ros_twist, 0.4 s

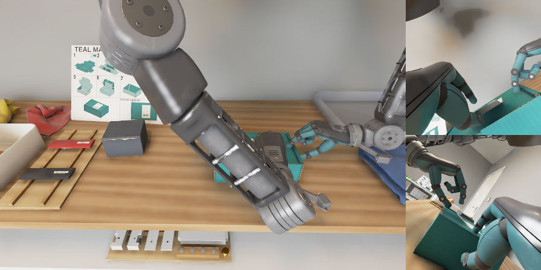R -112 -134 62, 37 61 -70, 37 60 71, 23, tips 15 21 124, 15 73 125, 6 44 74, -10 40 66. L -119 -14 105, 68 -33 -65, -58 29 -76, 9, tips 15 -30 124, 15 -64 125, 6 -43 74, -10 -40 66. Base. Camera -486 324 471, 76 -33 -55, -41 -91 -1

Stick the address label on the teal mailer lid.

right_twist: {linear: {x: 0.000, y: 0.000, z: 0.000}, angular: {x: 0.00, y: 0.00, z: 0.00}}
right_gripper: {position: 0.008}
right_thumb: {thumb_x: 0.000, thumb_y: 0.000, thumb_z: 0.000}
right_index: {index_x: 0.000, index_y: 0.000, index_z: 0.000}
right_middle: {middle_x: 0.000, middle_y: 0.000, middle_z: 0.000}
right_ring: {ring_x: 0.000, ring_y: 0.000, ring_z: 0.000}
left_twist: {linear: {x: -0.005, y: 0.002, z: 0.002}, angular: {x: 0.00, y: 0.00, z: 0.00}}
left_gripper: {position: 0.000}
left_thumb: {thumb_x: 0.000, thumb_y: 0.000, thumb_z: 0.003}
left_index: {index_x: 0.000, index_y: 0.004, index_z: 0.004}
left_middle: {middle_x: 0.000, middle_y: -0.002, middle_z: 0.002}
left_ring: {ring_x: 0.000, ring_y: 0.001, ring_z: 0.004}
cmd_vel: {linear: {x: 0.000, y: 0.000}, angular: {z: 0.000}}
